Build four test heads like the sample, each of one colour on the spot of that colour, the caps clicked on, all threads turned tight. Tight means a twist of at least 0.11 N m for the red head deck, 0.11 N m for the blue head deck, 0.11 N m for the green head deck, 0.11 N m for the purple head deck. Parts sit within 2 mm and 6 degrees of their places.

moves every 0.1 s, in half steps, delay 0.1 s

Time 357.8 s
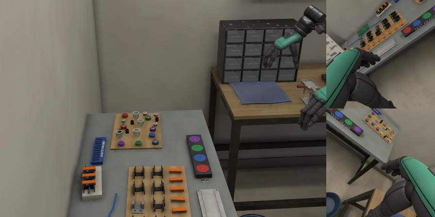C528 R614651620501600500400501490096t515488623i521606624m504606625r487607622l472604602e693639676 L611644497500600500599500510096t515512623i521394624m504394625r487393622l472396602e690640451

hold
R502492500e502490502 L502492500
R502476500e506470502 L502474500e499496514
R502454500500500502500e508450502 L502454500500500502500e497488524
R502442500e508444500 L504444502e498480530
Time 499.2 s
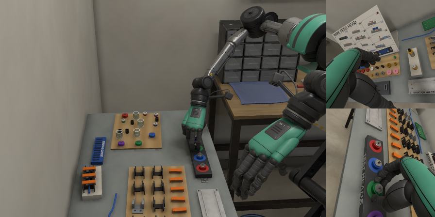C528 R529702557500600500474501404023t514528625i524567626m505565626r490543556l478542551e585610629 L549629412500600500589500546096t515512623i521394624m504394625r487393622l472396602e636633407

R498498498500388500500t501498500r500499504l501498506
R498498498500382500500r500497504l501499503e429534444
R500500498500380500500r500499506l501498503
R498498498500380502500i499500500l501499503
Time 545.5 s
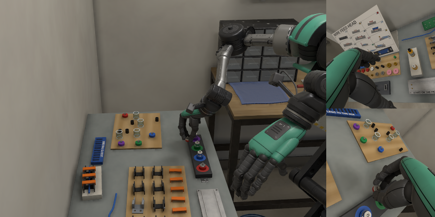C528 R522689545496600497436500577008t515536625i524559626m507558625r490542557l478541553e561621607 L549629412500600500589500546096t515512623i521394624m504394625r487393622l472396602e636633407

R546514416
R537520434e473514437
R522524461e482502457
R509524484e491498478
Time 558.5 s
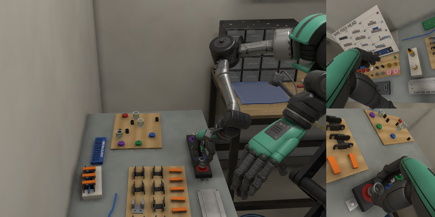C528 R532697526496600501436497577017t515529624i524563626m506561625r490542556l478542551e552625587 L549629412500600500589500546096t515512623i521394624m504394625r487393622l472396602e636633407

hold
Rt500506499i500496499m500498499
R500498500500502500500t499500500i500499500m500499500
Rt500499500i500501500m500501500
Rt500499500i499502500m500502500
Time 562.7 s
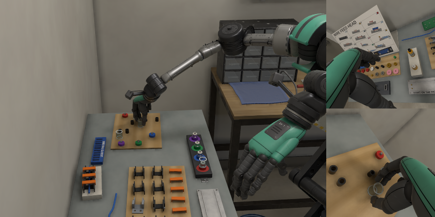C528 R476702601500600500450500587029t515525625i523568625m506569625r490540566l478539560e562620608 L549629412500600500589500546096t515512623i521394624m504394625r487393622l472396602e636633407

hold
Rt500504500i500497500m500497500
Rt500506500i500495500m500495500
Rt500506500i500495500m500495500
Rt500505500i500495500m500495500
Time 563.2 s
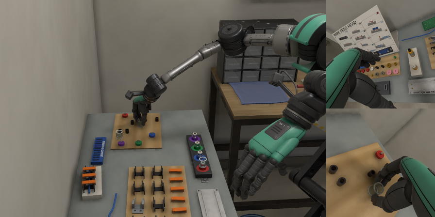C528 R476702601500600500450500586021t515529625i524565626m506565625r490540566l478539560e562620608 L549629412500600500589500546096t515512623i521394624m504394625r487393622l472396602e636633407

Rt500500499i500500499m500495500
Rt500503499i500498499m500499500
Rt501508498i499496499m500499499r500500499l501501499
Rt501513497i499494499m500497498r500500497l501500497
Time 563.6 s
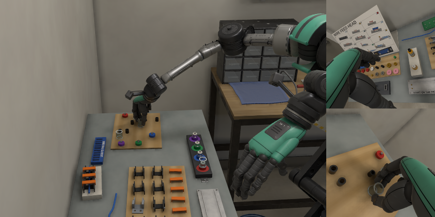C528 R476702601500600500450500587020t515529625i524564625m506563626r490540566l478539560e562620608 L549629412500600500589500546096t515512623i521394624m504394625r487393622l472396602e636633407

R500496500t501511497i499495499l501500497
R500480500i499494499r500500497l501500497
R502460498t501509498r500500497l501500497
R510438492r500500497
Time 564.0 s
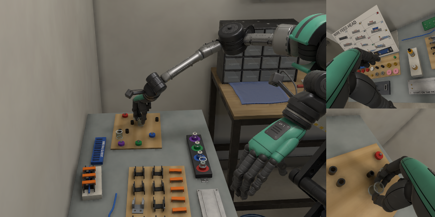C528 R476700602500600500450500587018t515531624i524565626m506563625r490540563l479539556e562619608 L549629412500600500589500546096t515512623i521394624m504394625r487393622l472396602e636633407

R521428481r500500497l500500498
R542434456500500502500t502511497r500501497l500500498e521472529
R563452431t502512497i499493498m500495498l500501498
R578472418r500501497
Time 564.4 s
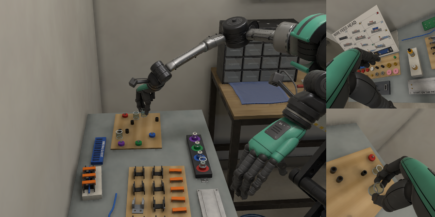C528 R481687595499600500450500586018t515531624i524564626m507563625r490541559l479539553e566615613 L549629413500600500589500546096t515512623i521394624m504394625r487393622l472396602e636633407

R582484414502500500500l500501499
R582494412r500501498l500501499
R582498412m499495498
R582502412500502500500
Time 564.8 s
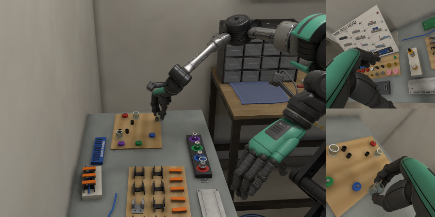C528 R497684578498600501450498586018t515531625i524564626m507563625r490542557l478541552e568613616 L549629412500600500589500546096t515512623i521394624m504394625r487393622l472396602e636633407

R582502412r499501499l500501499
R582502410500500500500e475502471
R582504412
R582506412500500500500
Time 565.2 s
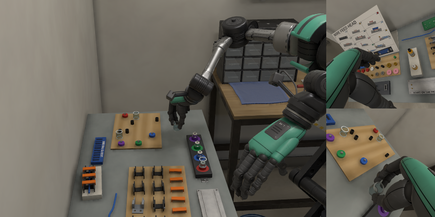C528 R513684561497600501450497587017t515531624i524564626m506562625r490543556l478542551e565614612 L549629412500600500589500546096t515512623i521394624m504394625r487393622l472396602e636633407

R580510414
R570516424
R555520441
R534524464
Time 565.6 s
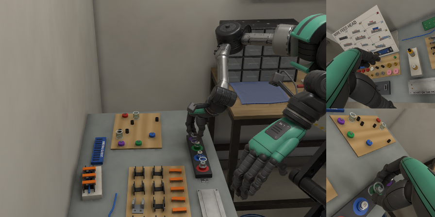C528 R528686545496600502450497587017t515531625i524564626m506562625r489543556l478542551e558617603 L549629412500600500589500546096t515512623i521394624m504394625r487393622l472396602e636634407

R515524485500500500500
R504516498
hold
R500500500
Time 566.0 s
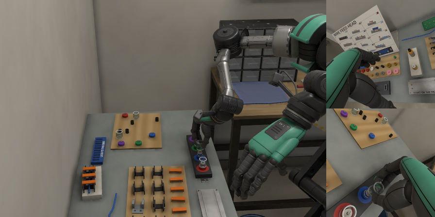C528 R531690542496600502450497587017t515531624i524564626m506562625r489543556l478542551e556620599 L549629412500600500589500546096t515512623i521394624m504394625r487393622l472396602e636634407

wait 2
R500502498496500502500
R502508498494500504500
R502516498t501512497i499492498m500496499
R502522500498500502500
